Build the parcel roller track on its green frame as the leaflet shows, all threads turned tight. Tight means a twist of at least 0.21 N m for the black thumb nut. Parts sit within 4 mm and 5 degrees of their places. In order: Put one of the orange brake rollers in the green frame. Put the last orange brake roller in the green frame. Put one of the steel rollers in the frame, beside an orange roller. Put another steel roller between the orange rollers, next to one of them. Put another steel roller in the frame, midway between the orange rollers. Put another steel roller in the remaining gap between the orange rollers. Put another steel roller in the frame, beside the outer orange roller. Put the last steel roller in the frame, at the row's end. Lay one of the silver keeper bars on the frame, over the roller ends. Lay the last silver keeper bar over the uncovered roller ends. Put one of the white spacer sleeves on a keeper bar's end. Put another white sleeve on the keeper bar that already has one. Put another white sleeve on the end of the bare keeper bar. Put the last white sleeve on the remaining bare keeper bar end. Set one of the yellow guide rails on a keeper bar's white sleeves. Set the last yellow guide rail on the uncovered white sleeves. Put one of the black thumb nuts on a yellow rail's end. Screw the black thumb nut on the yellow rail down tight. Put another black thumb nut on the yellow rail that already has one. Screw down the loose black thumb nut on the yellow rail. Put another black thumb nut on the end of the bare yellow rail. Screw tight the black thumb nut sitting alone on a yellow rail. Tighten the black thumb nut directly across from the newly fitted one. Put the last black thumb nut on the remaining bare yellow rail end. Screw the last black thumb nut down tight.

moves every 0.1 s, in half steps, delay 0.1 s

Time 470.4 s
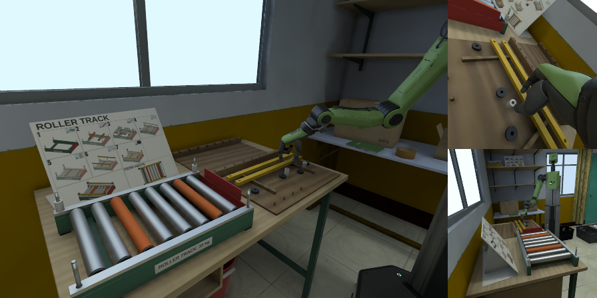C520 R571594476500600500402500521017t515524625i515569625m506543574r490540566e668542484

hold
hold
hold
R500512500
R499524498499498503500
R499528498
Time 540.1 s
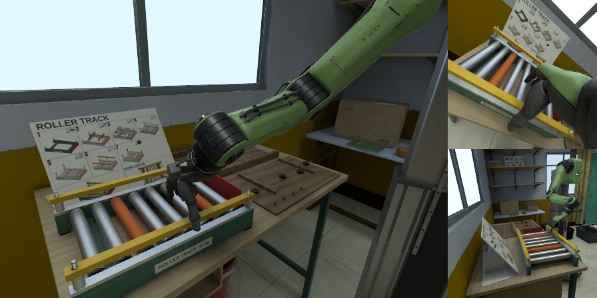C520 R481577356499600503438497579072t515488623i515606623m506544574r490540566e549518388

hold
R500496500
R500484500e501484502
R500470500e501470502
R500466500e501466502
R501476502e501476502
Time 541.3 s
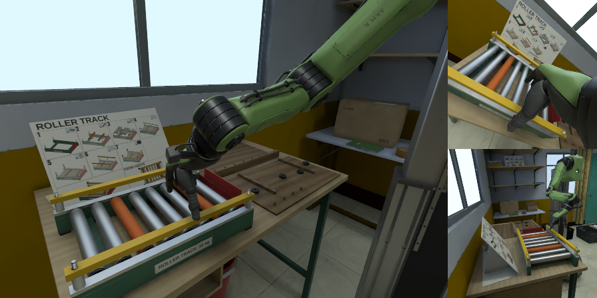C520 R480571356499600503438497579072t515488623i515606623m506544574r490540566e549512388

hold
hold
B498500498
B491500487
B478501469
R502498508 B466501453
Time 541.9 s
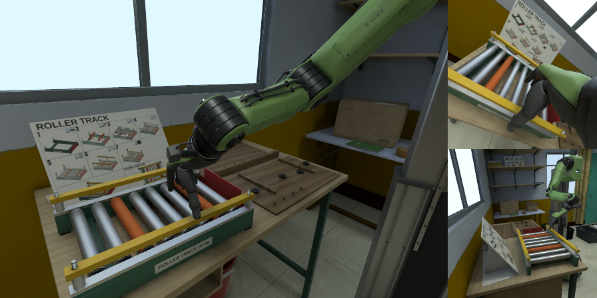C520 R481571359499600503439497580072t515488623i515606623m506544574r490540566e550512390

B458502444
B456502440
B459502444
B468501456
B480501472
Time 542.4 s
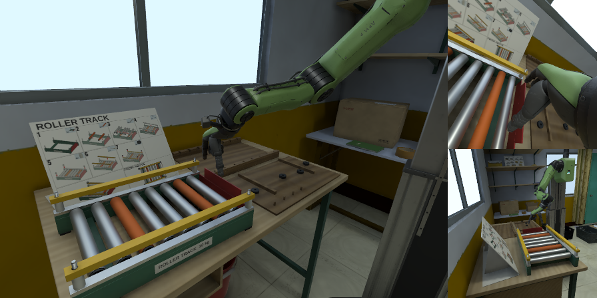C520 R496570411499600503457497590072t515488623i515606623m506544574r490540566e569512426

hold
R494502494
hold
hold
R504496503
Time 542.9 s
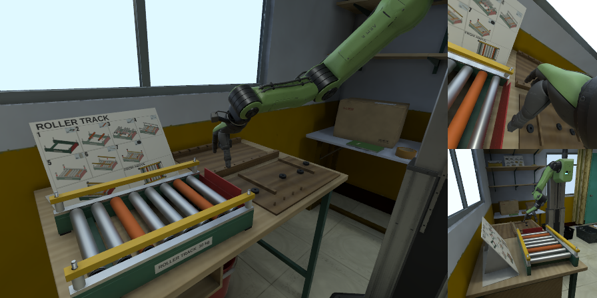C520 R500571421499600503461497592072t515488623i515606623m506544574r490540566e574512434

hold
hold
hold
hold
hold
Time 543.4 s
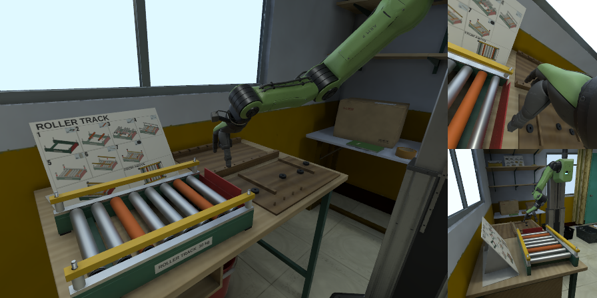C520 R500570421499600503461497592072t515488623i515606623m506544574r490540566e574512434

hold
hold
hold
hold
hold
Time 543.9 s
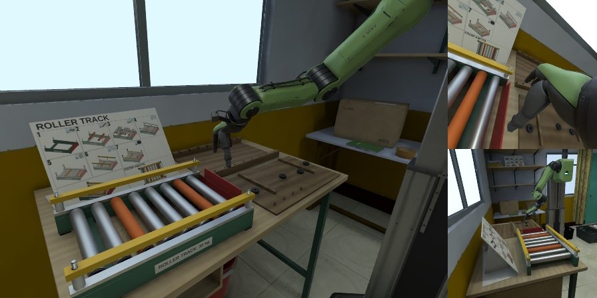C520 R500570421499600503461497592072t515488623i515606623m506544574r490540566e574512434

hold
hold
hold
hold
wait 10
R503510505500490500500t500513502i500486502
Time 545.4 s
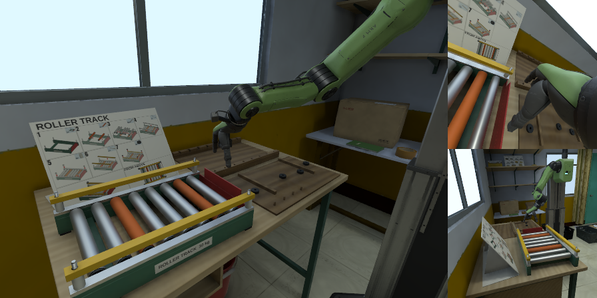C520 R500570421499600503461497592072t515488623i515606623m506544574r490540566e574512434

R506522511501482502500t500517502i500482502
R508530516501474502500t500515501i500485501
R510534519501470502500t500511500i500488500
R512534518502468499500t500511500i500488500
R513534516502468499500t500503500i500499500
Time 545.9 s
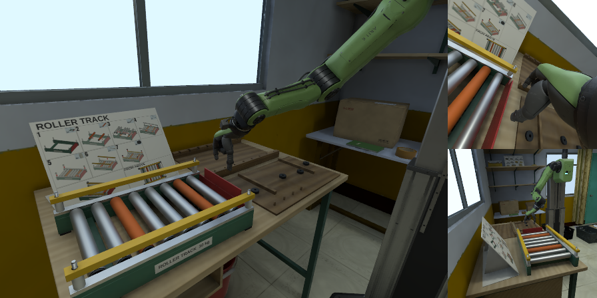C520 R502576425498600504445496584044t515506625i515586625m506544574r490540566e579512440

R516532514500468500500t500508500i501495500m500500499r500500499
R518532513500466500500t500501500i500496500m501500500r500500501
R521530514500466500500t500503500r500500501
R523528513500468500500t500503500i500497500m500500501
R526526511500468500500
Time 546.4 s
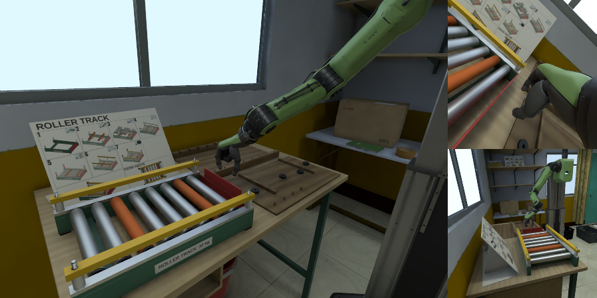C520 R506585429497600504422495562031t515514625i515577625m507544574r490540566e586511449

R528524510501468497500t500502500i500497500r500500499
R532524510501468497500t501509498i501490498m500500498r500500498
R534522509499468498500t500502500i500501500m500500499r500500499
R536520508499468498500m500500501
R538520507499466498500i499505501m500500501r500500501
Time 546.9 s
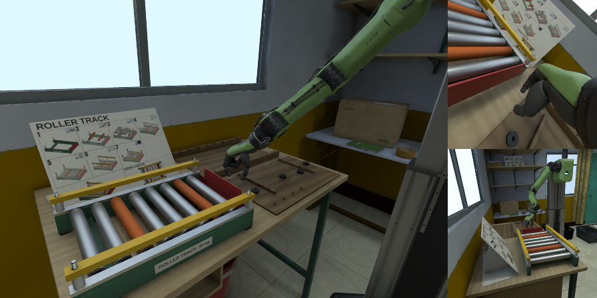C520 R514592432498600504407497536021t516521624i516570625m506544573r490540565e593508458

R541518505499466498500
R544516506496468497500
R546514505496470497500
R546512505496470497500
R541508505496474497500
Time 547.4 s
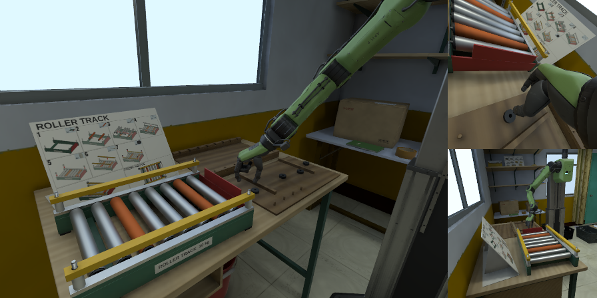C520 R525596434499600502400499506026t515519625i515575626m506544574r490540566e599504466

R534506505499480498500
R519504501499488498500
hold
hold
hold
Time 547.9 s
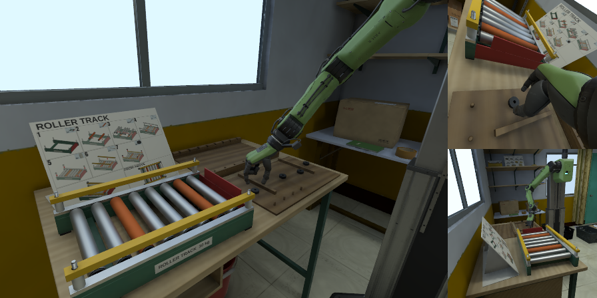C520 R532598435500600500401500490026t515519625i515575626m506544574r490540566e602501469

R501510502500502500500
R501524502
R502532499
R502532499
R500526500
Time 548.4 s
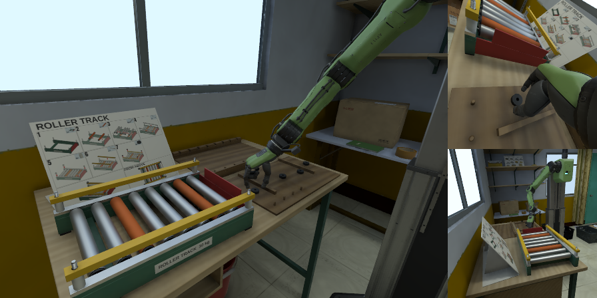C520 R533603435500600500400500491026t515519625i515575626m506544574r490540566e603505466

R499518498
R500510500
hold
hold
Rt500506500i500495500
Rt500507500i500494500
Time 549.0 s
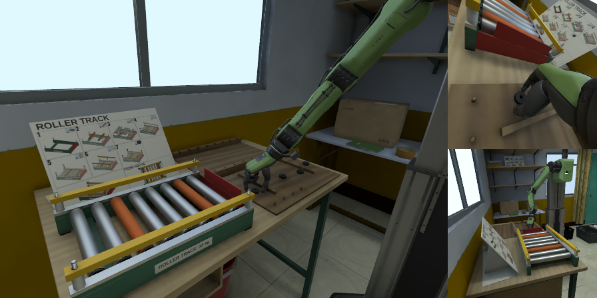C520 R533607435500600500400500491026t515519625i515575626m506544574r490540566e604508463

Rt500507500i500494500
Rt500506500i500494500
Rt500505500i500494500
Rt499505500i500493500
Rt500504499i501495499
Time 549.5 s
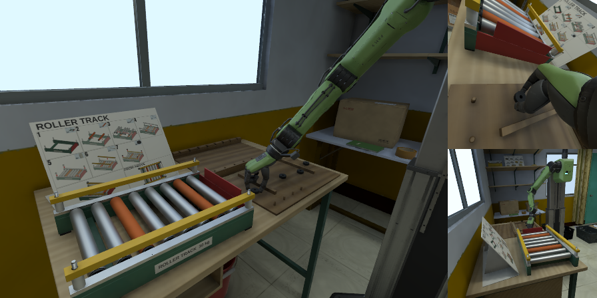C520 R532606435500600500400500491013t515527625i515568626m506544574r490540566e604508463

Rt501510497i502490497m500500498r500500498
Rt501515495i502485495m500500497r500500497
Rm500500497r500500497
Rt501516496i502484496m500500497r500500497
Rm500500497r500500497
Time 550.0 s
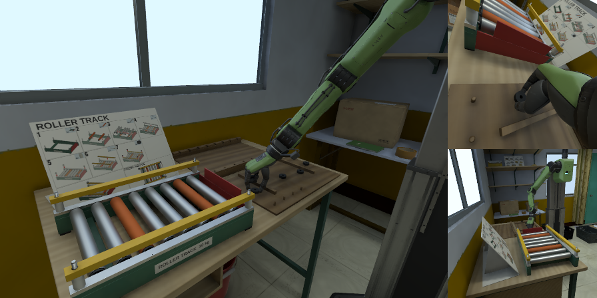C520 R532607435500600500400500491011t515528624i515566625m506544571r490540563e604508463

Rm500500497r500500497
hold
Rm500500497r500501497
Rt501512497i502488497m500500498
Rt500504499i500496499m500500501r500500501
Rt500499500i500501500r500499502
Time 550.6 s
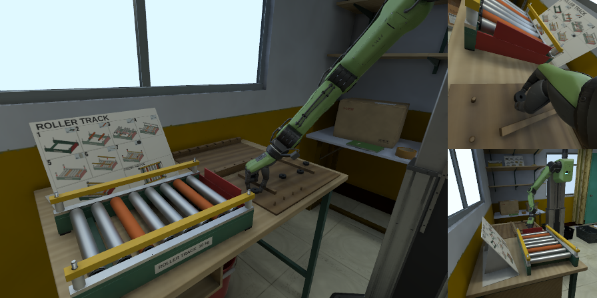C520 R532606435500600500400500491012t515528625i515566626m507544566r490541558e604508463

Rt500498500i500502500
Rt500497500i500503500
Rt500496500i500504500
Rt500492500i500510500m500500502r500500503
Ri500510499m500499503r500500504
